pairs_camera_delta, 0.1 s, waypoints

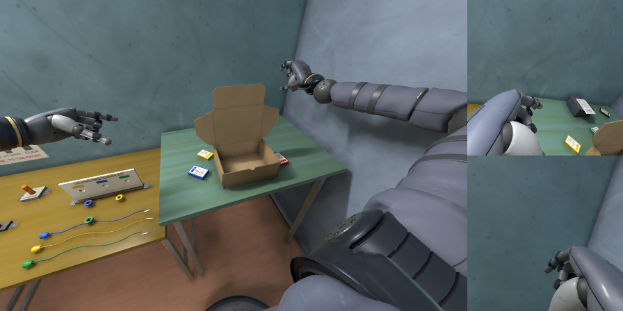R 205 -324 653, -35 -11 93, -5 -99 -13, 43, tips 15 7 125, 15 86 125, 6 44 74, -10 40 66, -21 39 60. L -327 -71 411, 80 16 58, 37 62 -69, 72, tips 15 12 123, 16 -105 124, 6 -44 75, -10 -40 66, -22 -39 60. Base. Camera 444, 0 -76 -65

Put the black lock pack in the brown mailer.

R: position x=+39 y=+25 z=+56 rotation rx=-4.6 ry=-1.8 rz=+9.8 grip=+1 thumb thumb_x=+0 thumb_y=+0 thumb_z=+0 index index_x=+0 index_y=-1 index_z=+0 middle middle_x=+0 middle_y=+0 middle_z=-1 ring ring_x=+0 ring_y=+0 ring_z=+0 little little_x=+0 little_y=+0 little_z=-1 | L: position x=+0 y=+0 z=+0 grip=-1 thumb thumb_x=+0 thumb_y=+0 thumb_z=+0 index index_x=+0 index_y=+0 index_z=+0 middle middle_x=+0 middle_y=+1 middle_z=+0 ring ring_x=+0 ring_y=+0 ring_z=+0 little little_x=+1 little_y=+0 little_z=+0 | base forward=+0 left=+0 turn_left=+0.0
